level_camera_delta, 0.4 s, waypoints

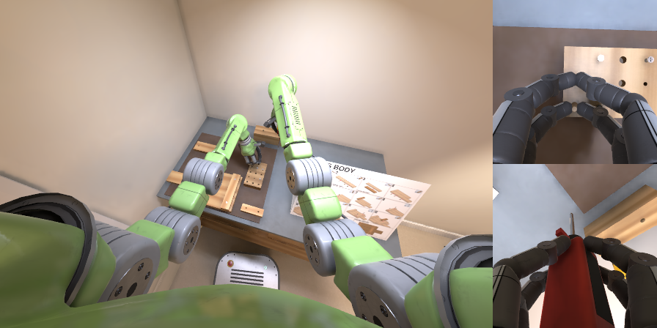R 167 563 560, 19 96 19, -60 -4 80, 11, tips 20 -11 144, 18 16 145, -18 25 146, -18 -22 145. L 53 726 497, 38 92 -11, -28 0 -96, 0, tips 18 6 146, 18 -5 145, -18 -9 146, -18 10 146. Base. Camera 792, 0 84 55, 100 0 0

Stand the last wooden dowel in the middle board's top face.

R500498500500500500489t498524486i502460473m502456476r502544474 L494473497500501500500t500499500i500501500m500504499r500497499 B500500500
